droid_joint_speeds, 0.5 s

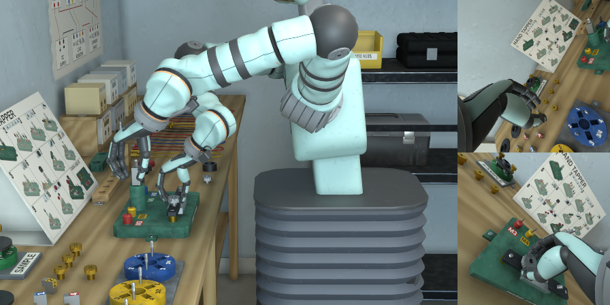R joints 109 1 -93 94 103 -112 167, 361 147 70, 2 -3 -100, 98 -21 2, 22, tips 12 22 105, 20 56 105, 5 55 105. L joints 38 130 -46 114 148 -40 -17, 397 452 217, 0 0 -100, -94 34 0, 19, tips 13 -23 105, 20 -55 105, 5 -55 105. Torso joints 253. Base. Camera 133 1800 617, 6 -96 -26, -100 -6 -1

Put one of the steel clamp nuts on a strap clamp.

[-0.36, 0.37, 0.17, 0.41, -0.83, 0.50, -1.20, 0.66, -0.004, -0.021, 0.004, 0.002, 0.017, 0.002, 0.000, 0.016, 0.002, 0.00, 0.00, 0.00, 0.00, 0.00, 0.00, 0.00, 0.76, 0.000, 0.000, 0.000, 0.000, 0.000, 0.000, 0.000, 0.000, 0.000, 0.000, 0.000, 0.000, 0.000]
